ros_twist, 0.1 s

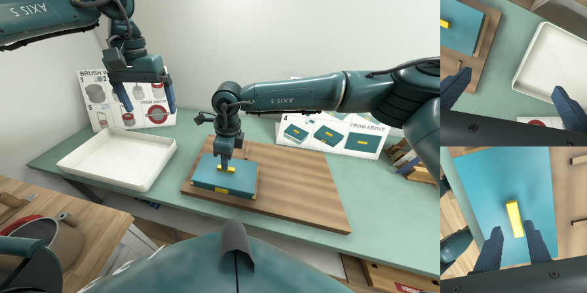R 420 11 127, 0 -1 -100, 98 -17 0, 30. L 454 220 287, 0 0 -100, 0 100 0, 110. Base. Camera 112 6 480, 73 6 -68, 8 -100 0

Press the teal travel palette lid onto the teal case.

right_twist: {linear: {x: -0.103, y: 0.000, z: 0.190}, angular: {x: 0.00, y: 0.00, z: 0.00}}
right_gripper: {position: 0.030}
left_twist: {linear: {x: 0.000, y: 0.000, z: 0.000}, angular: {x: 0.00, y: 0.00, z: 0.00}}
left_gripper: {position: 0.110}
cmd_vel: {linear: {x: 0.000, y: 0.000}, angular: {z: 0.00}}
